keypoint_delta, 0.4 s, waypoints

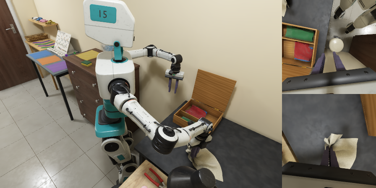R 311 849 567, -3 100 0, 94 3 33, 3. L 242 690 1022, 0 100 0, -92 0 39, 34. Base. Camera 883, 0 58 82, 100 0 0

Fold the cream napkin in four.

R494500505501501502501500501 L499500502499500501499500501
